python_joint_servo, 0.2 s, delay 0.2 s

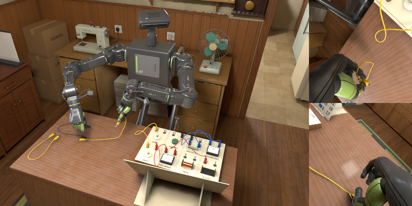R joints 70 50 -69 90 83 -65 14, 539 -212 888, -22 13 -97, 89 43 -14, 12, tips 17 28 106, 17 66 108, 6 43 74, -10 40 66, -21 39 60. L joints 80 21 -77 101 84 -81 -108, 464 -31 934, 63 -34 -70, 77 13 63, 0, tips 12 -38 123, 20 -58 125, 7 -45 63, -10 -43 56, -22 -42 51. Torso joints 377. Base. Camera 1437 488 1827, -78 -25 -58, -32 95 1
right.servo_j([1.220, 0.879, -1.199, 1.563, 1.440, -1.130, 0.248])
right.gripper.move(0.012)
right.move_thumb(0.017, 0.028, 0.106)
right.move_index(0.017, 0.066, 0.108)
right.move_middle(0.006, 0.043, 0.074)
right.move_ring(-0.010, 0.040, 0.066)
right.move_little(-0.021, 0.039, 0.060)
left.servo_j([1.404, 0.363, -1.343, 1.762, 1.473, -1.405, -1.890])
left.gripper.move(0.000)
left.move_thumb(0.012, -0.038, 0.123)
left.move_index(0.020, -0.058, 0.125)
left.move_middle(0.007, -0.045, 0.063)
left.move_ring(-0.010, -0.043, 0.056)
left.move_little(-0.022, -0.042, 0.051)
torso.move(0.377)
base.move(0.000, 0.000, 0.000)

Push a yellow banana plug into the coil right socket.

right.servo_j([1.095, 1.005, -1.247, 1.638, 1.105, -0.897, 0.360])
right.move_index(0.017, 0.067, 0.108)
right.move_middle(0.006, 0.043, 0.073)
left.servo_j([1.451, 0.231, -1.354, 1.583, 1.539, -1.470, -1.383])
left.move_thumb(0.018, -0.058, 0.115)
left.move_index(0.020, -0.037, 0.115)
left.move_ring(-0.011, -0.043, 0.056)
left.move_little(-0.021, -0.041, 0.051)
